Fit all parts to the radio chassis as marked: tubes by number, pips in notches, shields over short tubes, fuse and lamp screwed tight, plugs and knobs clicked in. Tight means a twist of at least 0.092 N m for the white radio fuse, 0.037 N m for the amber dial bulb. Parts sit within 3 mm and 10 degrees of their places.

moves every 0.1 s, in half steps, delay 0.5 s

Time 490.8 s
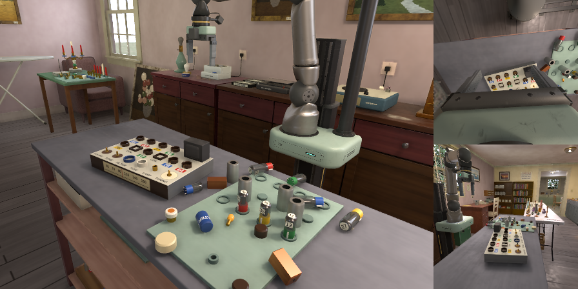C522 R485531526500600500570500429110e575465539

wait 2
R500502496
R500504489498498499500
R501508481494498500500
R503512475492496499500
R504514467492496499500
R505516459490496498500
R507518453487494499500
R507520447485494499500e495500507
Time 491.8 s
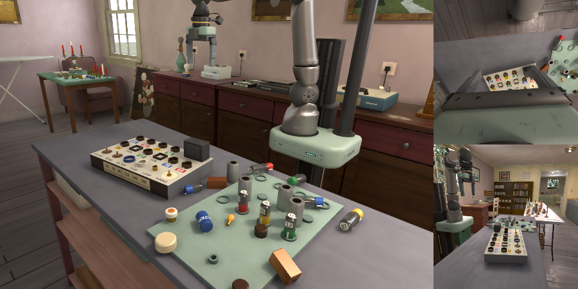C522 R485532523500600497571498430110e574466539

R510520442484494498500e493502508
R513522439482494497500e494502504
R518520430480494497500e495500502
R522518427478494496500e494500504
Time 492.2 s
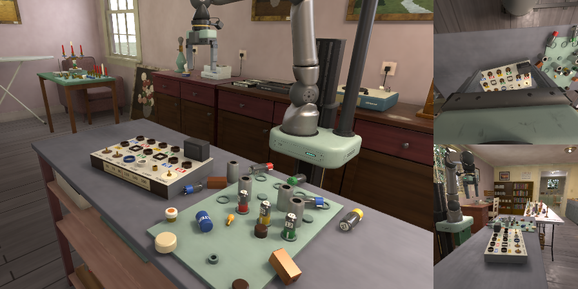C522 R487536514501599489574492433110e574466539

R525518424478494496500e496502505
R528516421476494495500e495502507
R531512418474496494500e495500507
R535508419474498494500e496500509
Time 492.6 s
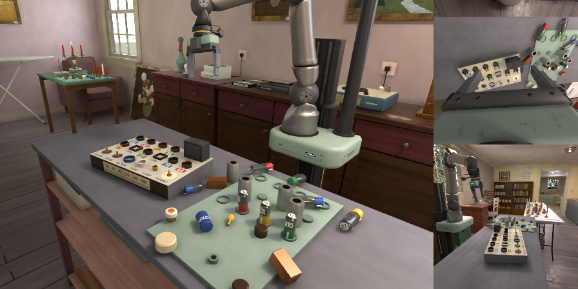C522 R490540501504597477576482438110e572466540

R542504418474498494500e498500510
R546502419472498494500e498500510
R548498420473500492500e498500512
R549492422473502492500e497502514
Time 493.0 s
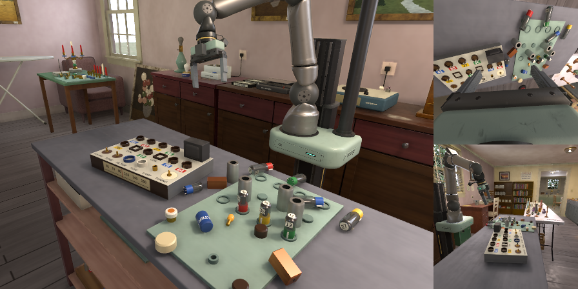C522 R496544484509591460578469445110e571466541

R548488424475504493500e499502515
R549486429475506493500e498502516
R550484431475508493500e498502523
R548480437477510493500e496502526
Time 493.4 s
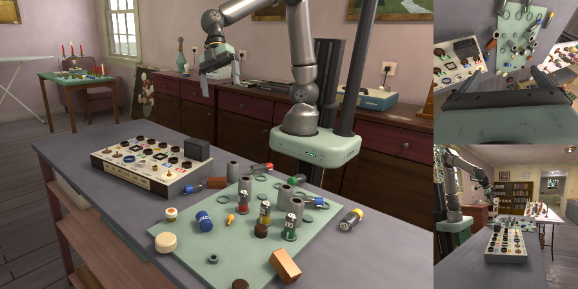C522 R506544465514581443576455454110e570466544

R546476441479514494500e496502526
R546472447479516494500e499504532
R545470455481516495500
R546468464483516494500
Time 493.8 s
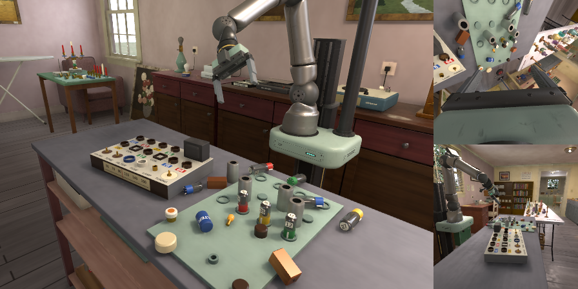C522 R517541449515568428571442460110e570467547

R549466472485516494500e505504536
R548466480487518495500e512504537
R544466485487520495500e512504537
R535458492485528488500e513506539
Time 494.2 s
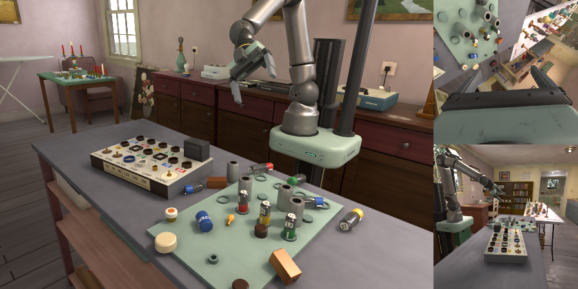C522 R528535436508554416563432462110e570467554

R513450499482544474500e509510544
R479448509480558456500
R452458520480566441500e489512534
R440472528480566435500e468516533
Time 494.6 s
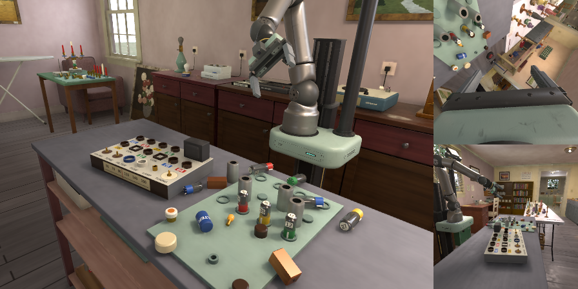C522 R537528432498546411555427461110e572468562

R439488537482562429500e468516526
R446502539484560430500e476514519
R457516539488556431500
R468526539492552433500
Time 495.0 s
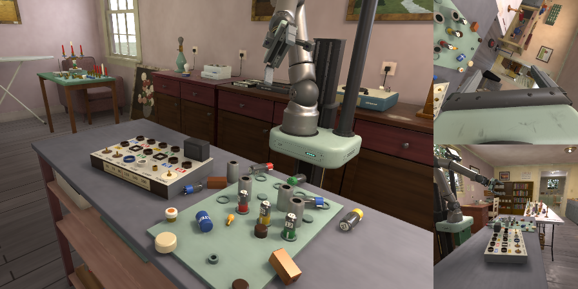C522 R534518434473538412511410458110e573470570

R483530539495546436500
R493532536498542439500e471512508
R502532533501538442500e470512506
R511532528501532447500e477510504
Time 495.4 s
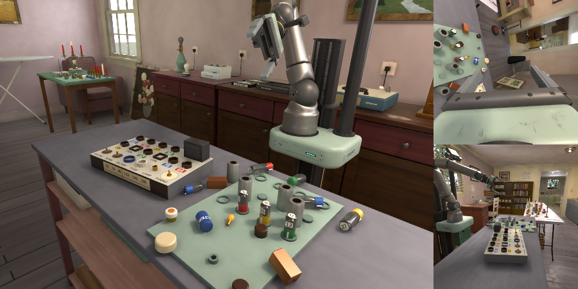C522 R521519444457550425441422482110e567473575

R516528525503528454500e480508503
R519524522505526459500e482508502
R521520519504522463500e485506501
R520516516504516467500
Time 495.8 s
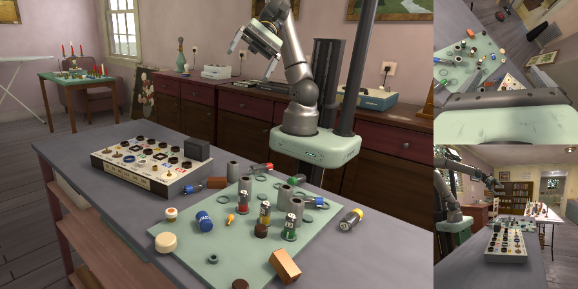C522 R520525451462566436412453504110e561476577

R517512513504512474500
R515510510503510480500
R512506507503508486500
R507504503503504493500
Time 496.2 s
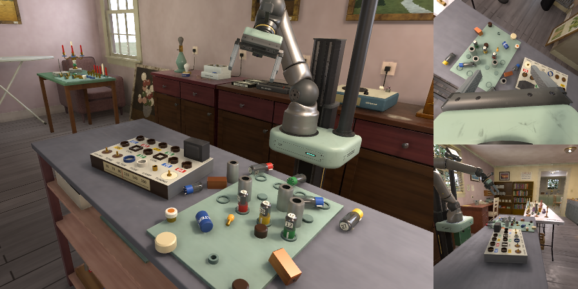C522 R524531456474578444404484522110e558478577

R504502501501502496500
hold
hold
R499508476502498501500e475502475
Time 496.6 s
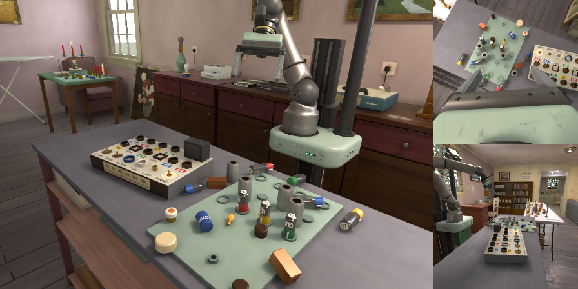C522 R528533458482583448405499530110e556478578

R498520448504496500460e466494444
R497542428507496498460e474484417
R498562422509496499460e466490404
R497574419509496499476e462496398
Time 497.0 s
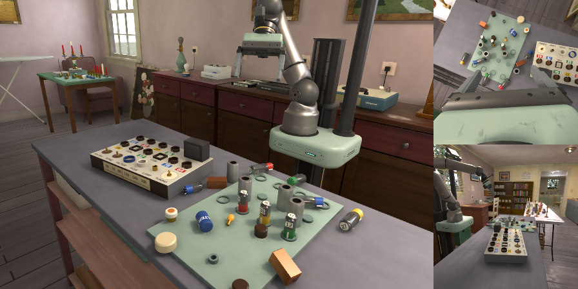C522 R528533458483584448405500531110e556478577

R497578418509494499500
R499576418509494499500
R497574418507496498500
R498576416507496498500
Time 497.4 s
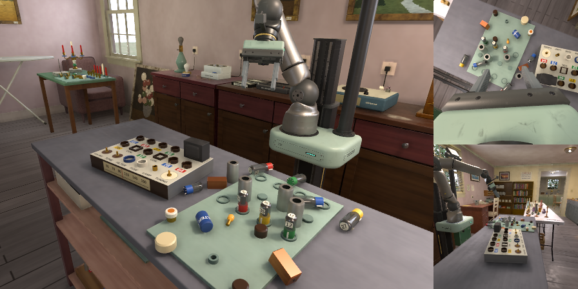C522 R528542444486587452404499528055e548477561

R499578414510494497500
R498580411510494497500
R498580411507496498500
R498578411507496498500
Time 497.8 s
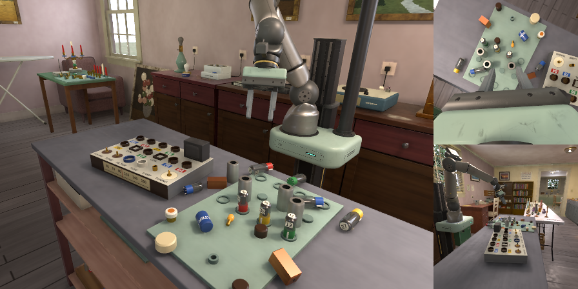C522 R527559426489590458403499524046e539479537

R497578413510494497500
R497582424507496498500
R499584442504496500500
R498578465
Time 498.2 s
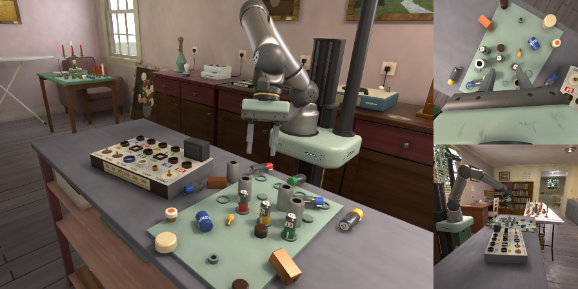C522 R527576406492593464402500520046e529492513

R499570487
R500542500
hold
hold
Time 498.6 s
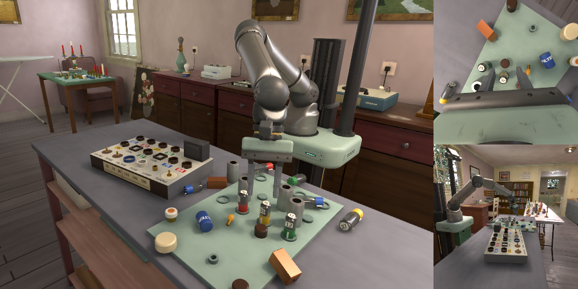C522 R527596389495595470401500516046e526509493

hold
R499512497
R497524497
R497528497
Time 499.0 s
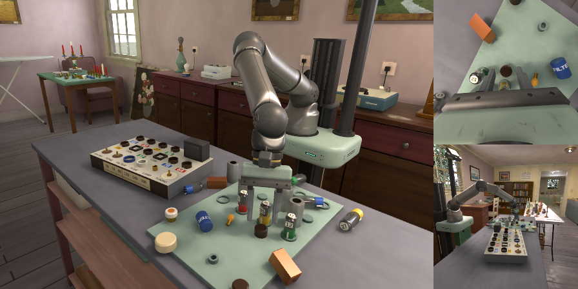C522 R527604388495595469401500516046e525513490

R500524500
R502520501
R500518500
R500512500
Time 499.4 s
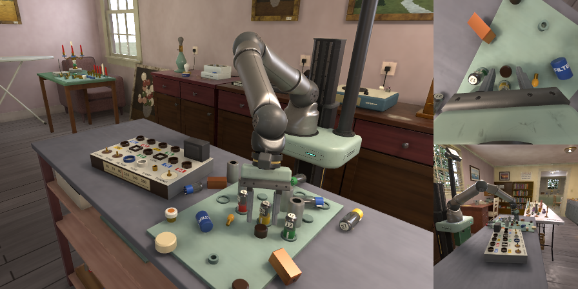C522 R526606388495595469401500516046e524515489

hold
hold
R500500500500500500460
R500500500500500500460
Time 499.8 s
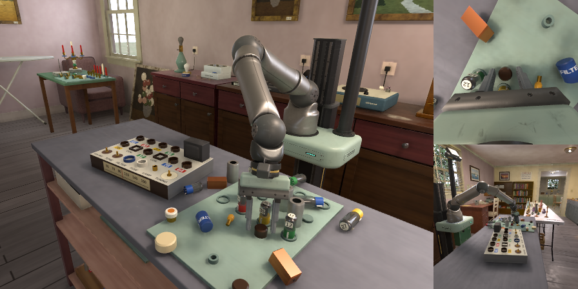C522 R526611388495595469401500516046e524517488

R500500500500500500469
hold
hold
hold
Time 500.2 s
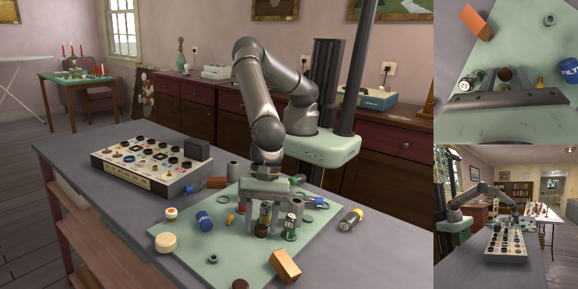C522 R526612388495595469401500516031e524517488

R500468500
R497434501
R484416513501504498500
R464418527503508499500
R436446550503514499500
R412480569503520499500
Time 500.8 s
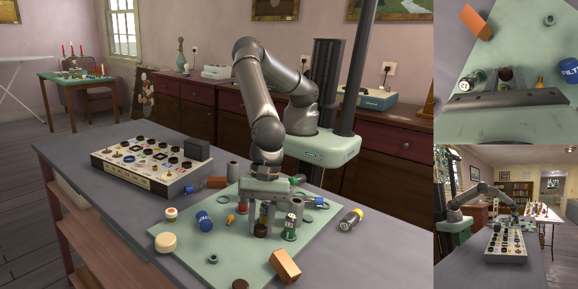C522 R526607388495595469401500516030e524516488

R398498577503522499500
R399500579503524499500
R399500579503524499500
R397500578502522501500
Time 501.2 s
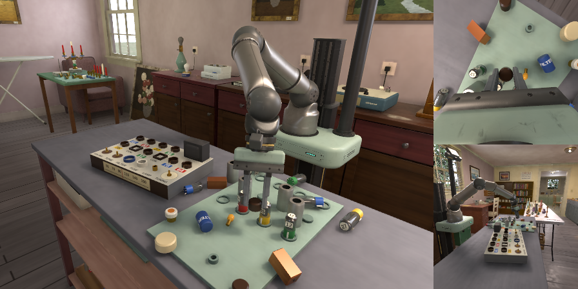C522 R518593394493595471403500522030e523508497

R400500577502522501500
R400498577502524501500
R400498577500524500500
R399500579500522500500
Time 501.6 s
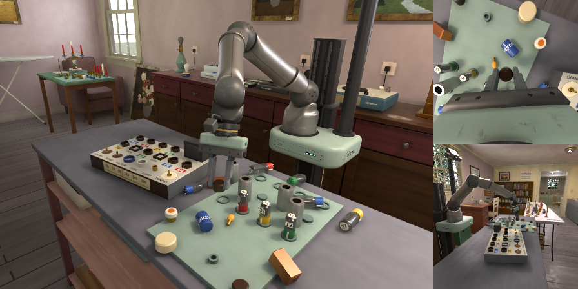C522 R496592412489596474408501539030e518506511

R397500578502522501500
R400500577501522503500
R400500577499524502500
R399500579499524502500
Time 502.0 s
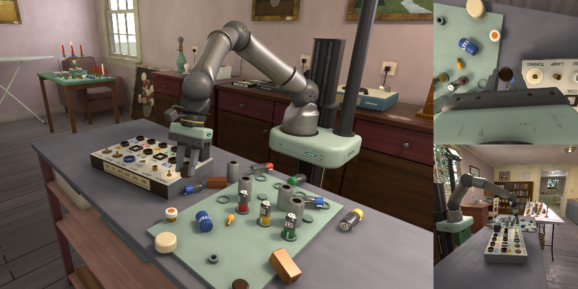C522 R473592429485596477417500555030e514506522

R400500577499522502500
R399500579499522502500
R399500579499522502500
R399500579499524502500
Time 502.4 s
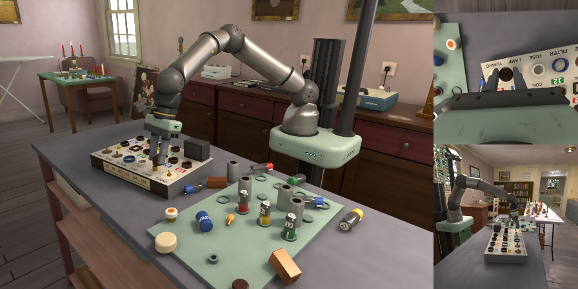C522 R450592446481596480427500569030e510509530

R402500576499522504500
R406502573499522504500
R421504562499518502500
R440508545499514502500
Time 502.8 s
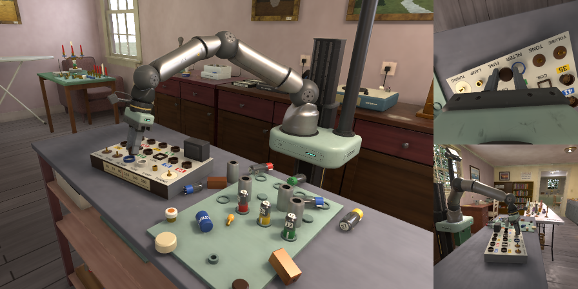C522 R428592464477596483440500580030e506516535

R467506524
R489502506
hold
hold
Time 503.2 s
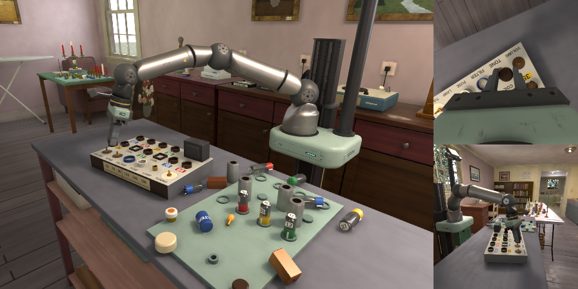C522 R407593480473595486454500589030e501528534

R501508498
R500514496
R499518497
R499518497
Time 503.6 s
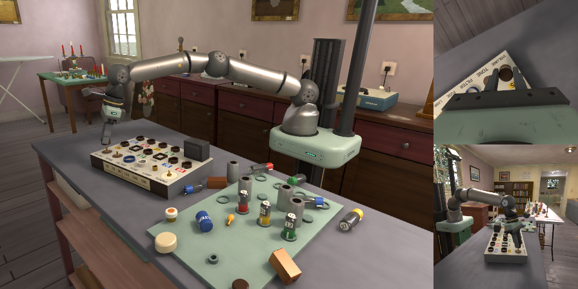C522 R403593483472595487457500590030e500531532

R500522500
R500524500
R500522500
R500504500
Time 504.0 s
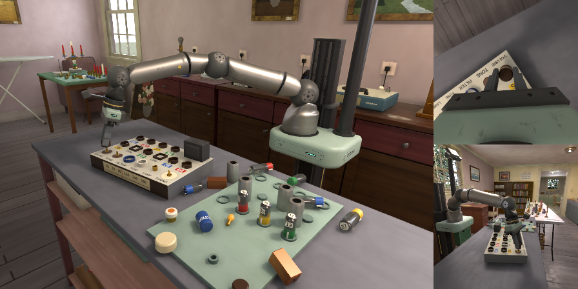C522 R403596483472595487457500590030e499533532

hold
hold
R500518500
R500532500
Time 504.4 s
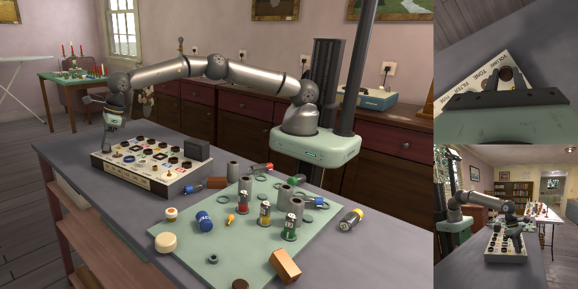C522 R403600483472595487457500590031e499534533

R500544500
R500552500
R500556500
R500558500
hold
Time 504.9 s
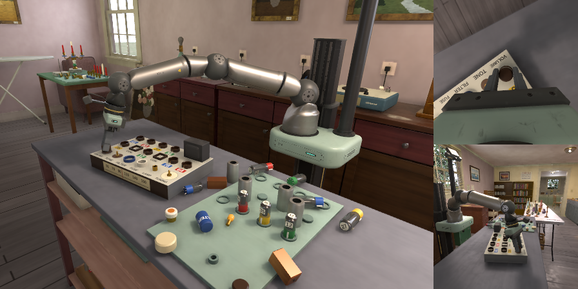C522 R403600483470594486457500590030e499534533

hold
hold
R500530500
R502510501
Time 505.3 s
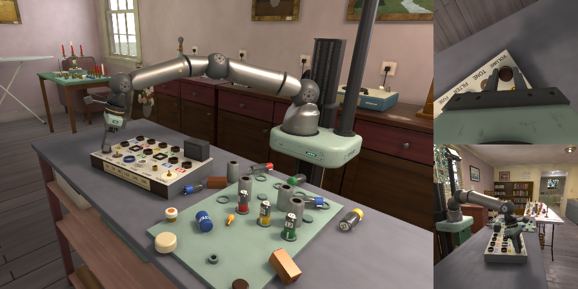C522 R403601483469594486457500590031e499534534

R500502500
R500498500
hold
hold
hold
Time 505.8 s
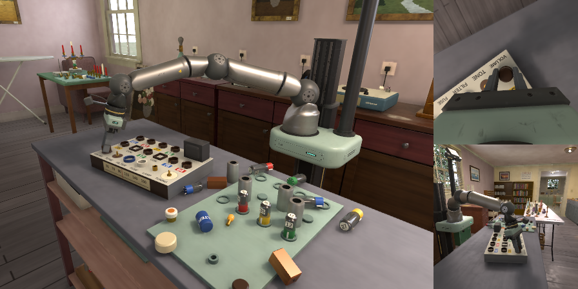C522 R403601483470594486457500590031e499534534

R500498500501500498510
R500498500501500498509
hold
hold
hold
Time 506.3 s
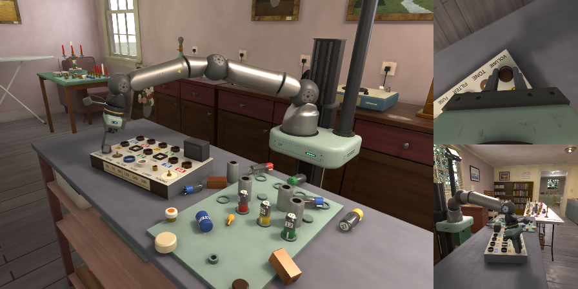C522 R403601483471595487457500590030e499534533

hold
R503470497
R508442490499498502507
R532446461497496503500
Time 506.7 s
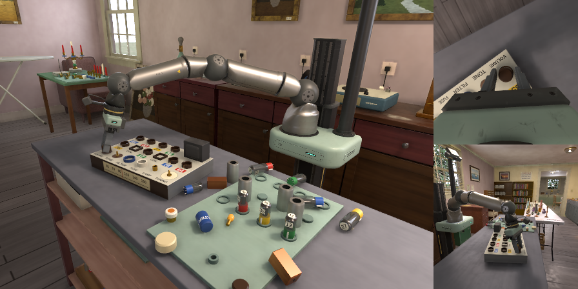C522 R403601483472595487457500590039e499535532

R555468429495492502500
R571488409497488503500
R575502405497488503500
R576508401495488502500
R578508401495488502500
